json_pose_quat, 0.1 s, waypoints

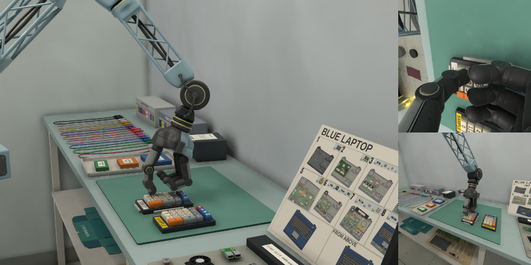R 503 -304 55, -42 11 -90, 87 -23 -44, 0, tips 0 -2 177, 30 14 132, 0 15 132, -30 14 132. Camera -206 -1581 561, 54 81 -24, 83 -56 -1
{"arm": {"position": [0.503, -0.304, 0.055], "rotation": [0.177, -0.774, -0.593, 0.136], "gripper": 0.000, "thumb": [0.000, -0.002, 0.177], "index": [0.030, 0.014, 0.132], "middle": [0.000, 0.015, 0.132], "ring": [-0.030, 0.014, 0.132]}}

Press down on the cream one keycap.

{"arm": {"position": [0.506, -0.305, 0.062], "rotation": [0.175, -0.774, -0.593, 0.134], "thumb": [0.000, 0.004, 0.175], "ring": [-0.030, 0.015, 0.133]}}
